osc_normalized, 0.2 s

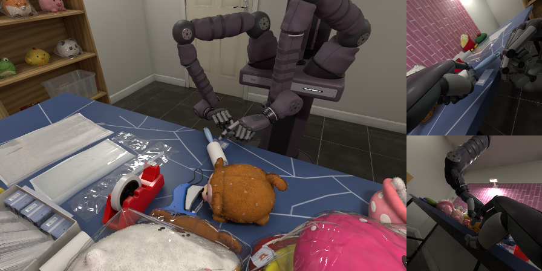R 431 -154 0, 52 75 -42, 24 35 91, 13, tips 15 21 139, 15 63 141, 7 35 80, -9 32 70, -22 32 62. L 506 -99 9, 30 -30 -91, -65 63 -42, 0, tips 34 -88 106, 29 -118 140, 6 -32 67, -9 -29 61, -22 -30 56. Camera 1198 114 559, -72 -38 -58, -46 89 -1

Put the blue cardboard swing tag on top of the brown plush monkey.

[0.000, 0.000, 0.000, 0.000, 0.000, 0.000, 0.82, 0.000, 0.009, 0.000, 0.000, 0.000, 0.000, 0.000, 0.000, 0.000, 0.000, 0.000, 0.000, 0.000, 0.000, 0.000, 0.003, -0.002, -0.094, 0.000, 0.000, 0.000, 1.00, 0.000, 0.000, 0.000, 0.000, 0.000, 0.000, 0.000, 0.000, 0.000, 0.000, 0.000, 0.000, 0.000, 0.000, 0.000]
